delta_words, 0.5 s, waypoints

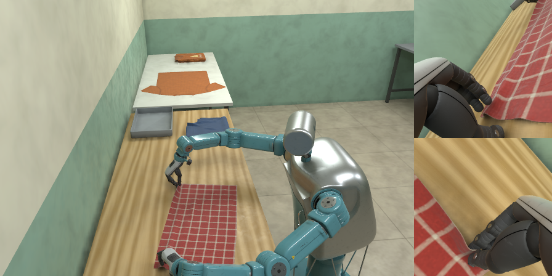R -170 998 1415, 26 97 2, -96 26 -8, 0, tips 14 39 125, 22 50 126, 4 49 126. L -163 993 886, -27 91 32, 57 42 -71, 32, tips 16 -23 124, 21 -70 126, 4 -70 125. Base. Camera 1018, -1 46 89, 100 2 0

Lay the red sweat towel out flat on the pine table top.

R right 0t502516494i498489496m500495498 L right 15 up 4 near 18 tipaway 0 close 2t499499500i500501500m500499500 B500500500
